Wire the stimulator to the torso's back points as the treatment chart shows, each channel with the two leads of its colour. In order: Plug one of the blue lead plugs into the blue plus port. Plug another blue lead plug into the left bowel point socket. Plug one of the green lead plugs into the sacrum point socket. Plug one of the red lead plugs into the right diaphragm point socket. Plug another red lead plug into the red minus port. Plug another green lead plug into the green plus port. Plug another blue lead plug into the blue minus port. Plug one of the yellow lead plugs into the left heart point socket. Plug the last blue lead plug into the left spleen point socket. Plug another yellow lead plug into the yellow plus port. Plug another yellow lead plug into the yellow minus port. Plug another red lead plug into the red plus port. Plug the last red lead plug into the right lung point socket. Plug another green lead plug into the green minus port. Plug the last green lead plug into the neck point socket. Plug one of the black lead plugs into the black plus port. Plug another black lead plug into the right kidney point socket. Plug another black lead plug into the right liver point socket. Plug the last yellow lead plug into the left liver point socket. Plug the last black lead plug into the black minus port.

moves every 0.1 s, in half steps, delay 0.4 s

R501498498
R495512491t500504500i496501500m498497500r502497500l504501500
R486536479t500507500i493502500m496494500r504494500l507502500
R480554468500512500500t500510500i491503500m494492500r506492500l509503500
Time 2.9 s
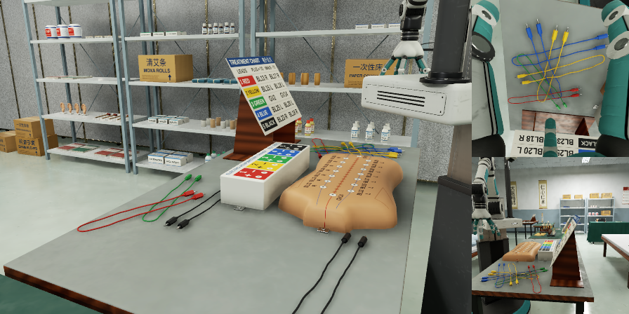C515 R650530598500600500406500467158t500410647i585472647m553573647r447573647l415472647e640407517

R473560460502530501500t500510500i490503500m494492500r506492500l510503500
R465558451502548501500t500509500i490503500m494491500r506491500l510503500
R460548444500564500500t500506500i490504500m494491500r506491500l510504500
R455534438500570500500t500505500i490504500m494491500r506491500l510504500
R453520434500572500500t500505500i490504500m493491500r507491500l510504500
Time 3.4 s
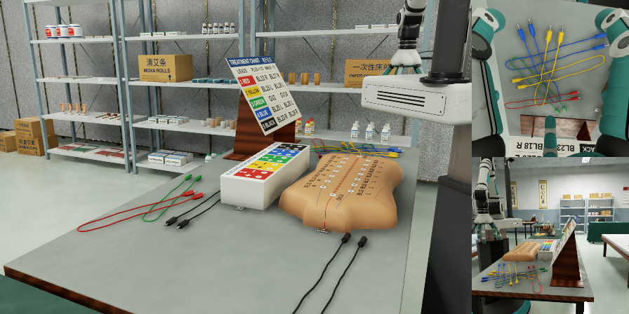C515 R645540592500600500403500477143t500421647i576475647m547564647r453564647l424475647e639408519

R452516432500574500500t500507500i490503500m493491500r507491500l510503500
R452518435502574501500t500508500i489503500m493491500r507491500l511503500
R459536443500574503500t500508500i489503500m493491500r507491500l511503500
R471556456499574502500t500508500i489503500m493491500r507491500l511503500
R483572473499572502500t500509500i489504500m493491500r507491500l511504500
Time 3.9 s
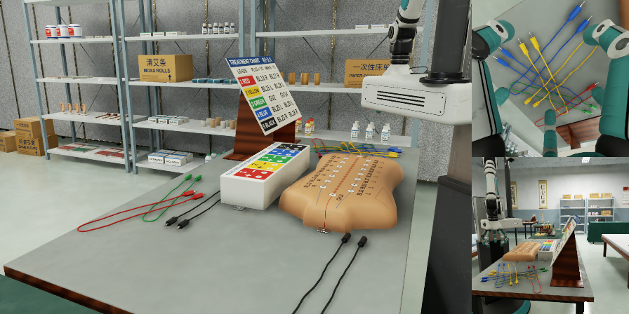C515 R633550576501600500409500541115t500430647i561481647m537551647r463551647l439481647e634406514

R493580489499572502500t500509500i489504500m493490500r507490500l511504500
R498584496500572500500t500509500i489504500m493490500r507490500l511504500
R501584498500572500500t500509500i488504500m493490500r507490500l512504500
R501572498502560501500t500510500i488504500m493490500r507490500l512504500
R501552498502540501500t500511500i488504500m493490500r507490500l512504500
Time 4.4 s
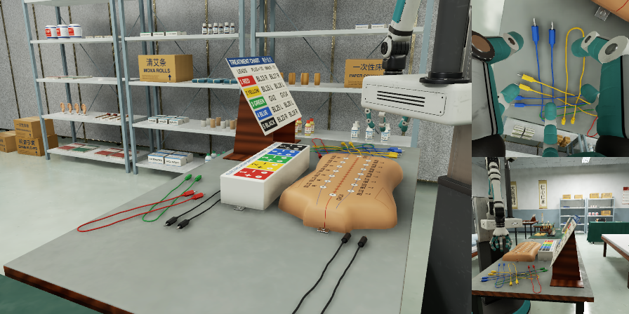C515 R625568566500600500463500593081t500445647i544486647m526537647r474537647l456486647e630411525

R503530497502522501500t500512499i488504499m493490499r507490499l512504499
R503512497t500512499i489504499m493490499r507490499l511504499
Rt500511500i494502500m496495500r504495500l506502500
Rt500511500i495501500m497496500r503496500l505501500
Rt500511500i497501500l503501500
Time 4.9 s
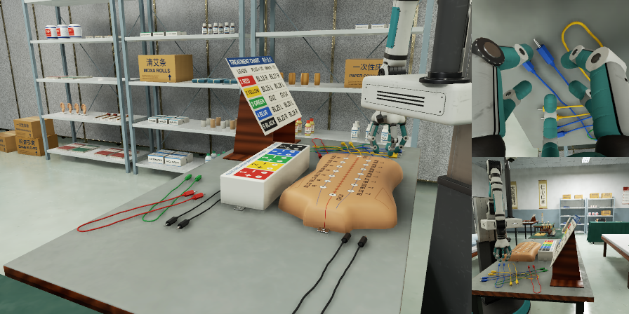C515 R625583566500600500503500600051t500459647i528491647m517524647r483524647l472491647e628422541

Rt500502500i497501499m498497499r502497499l503501499
Rt500507496i486504493m492488493r508488493l514505493
R501496498t500502500i499500500m500499500r500499500l501500500
Rt500504500m501502501r499502501
Rt500501502
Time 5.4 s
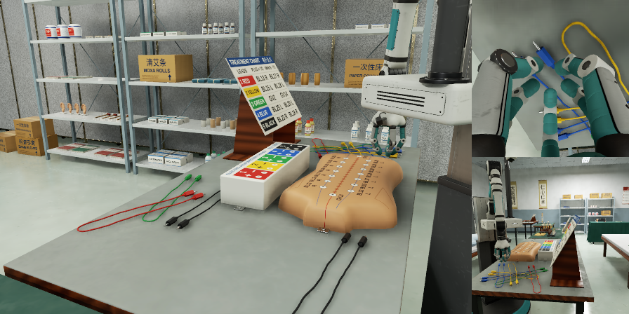C515 R625584566500600500503500600029t500474647i520494646m512517646r488517646l480494646e628422541

Rt500502499i498501499m498498499r502498499l502501499
Rt500509495i486505492m491488492r509488492l514505492
Rt500487501i501500501m501501501r499501501l499500501
Rt500484501
Rt500482503
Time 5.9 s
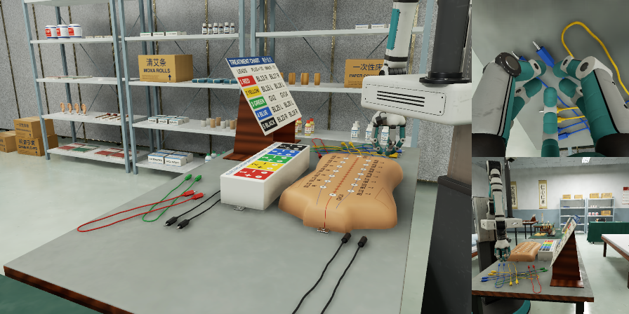C515 R625583565500600500503500600024t500478646i518494646m511516646r489516646l482494646e628422541

Rt500488501
Ri502499500l498499500
hold
hold
hold
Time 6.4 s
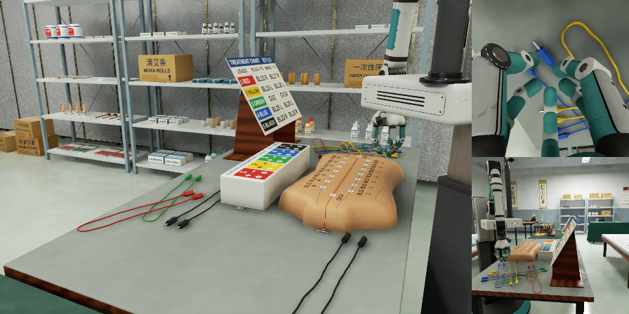C515 R625583565500600500503500600035t500463646i518494647m512516647r488516647l482494647e628422541

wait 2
R501520496498502499500
R499542494496504499500
R498540499
R500528500
R501518498
R503510497
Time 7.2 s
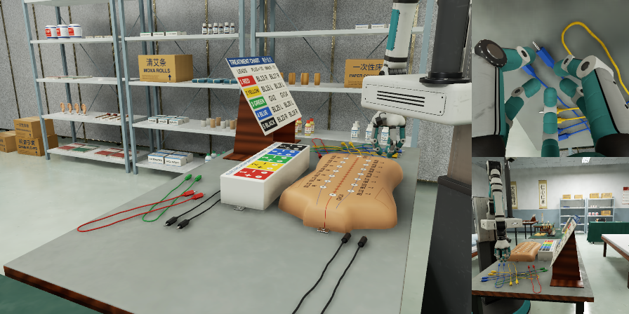C515 R625587565500600499504501600038t500459647i520493647m512516647r488516647l480493646e628426545

R503504500
Rt500500499
R501500498t500501499
hold
hold
